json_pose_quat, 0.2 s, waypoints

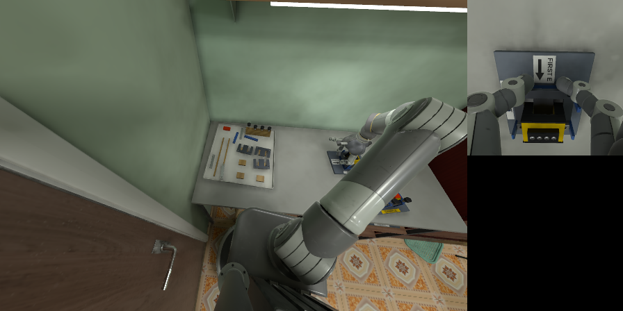R 613 -324 61, 0 0 -100, 98 18 0, 30, tips 0 -28 176, 30 125 157, 0 26 178, -30 124 157. Base. Camera 8 172 835, 52 13 -85, 24 -97 0
{"arm": {"position": [0.613, -0.324, 0.061], "rotation": [0.000, 0.642, 0.767, -0.001], "gripper": 0.030, "thumb": [0.000, -0.028, 0.176], "index": [0.030, 0.125, 0.157], "middle": [0.000, 0.026, 0.178], "ring": [-0.030, 0.124, 0.157]}, "base": [0.000, 0.000, 0.000]}

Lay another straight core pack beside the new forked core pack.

{"arm": {"position": [0.610, -0.312, 0.077], "rotation": [0.000, 0.630, 0.776, -0.001], "gripper": 0.069, "thumb": [0.000, -0.049, 0.176], "middle": [0.000, 0.047, 0.178], "ring": [-0.030, 0.125, 0.157]}}
